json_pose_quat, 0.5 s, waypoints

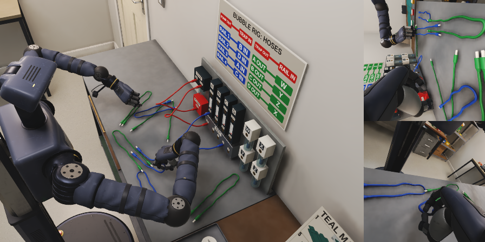R 434 -159 53, 0 0 -100, -69 72 0, 0, tips 17 39 105, 19 55 107, 6 45 63, -10 43 56, -22 42 51. L 511 219 115, 73 -10 -68, 14 99 0, 12, tips 15 -28 124, 15 -66 125, 7 -44 74, -10 -40 66, -21 -39 59. Base. Camera 48 -873 1157, 39 59 -71, 84 -55 0
{"right": {"position": [0.434, -0.159, 0.053], "rotation": [0.002, 0.373, -0.928, 0.001], "gripper": 0.000, "thumb": [0.017, 0.039, 0.105], "index": [0.019, 0.055, 0.107], "middle": [0.006, 0.045, 0.063], "ring": [-0.010, 0.043, 0.056], "little": [-0.022, 0.042, 0.051]}, "left": {"position": [0.511, 0.219, 0.115], "rotation": [0.398, 0.064, 0.915, -0.027], "gripper": 0.012, "thumb": [0.015, -0.028, 0.124], "index": [0.015, -0.066, 0.125], "middle": [0.007, -0.044, 0.074], "ring": [-0.010, -0.040, 0.066], "little": [-0.021, -0.039, 0.059]}, "base": [0.000, 0.000, 0.000]}

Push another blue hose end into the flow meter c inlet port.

{"right": {"position": [0.445, -0.114, 0.201], "rotation": [0.000, 0.200, -0.980, 0.002], "thumb": [0.018, 0.045, 0.102], "index": [0.020, 0.049, 0.103], "little": [-0.021, 0.041, 0.052]}, "left": {"middle": [0.007, -0.044, 0.073]}}
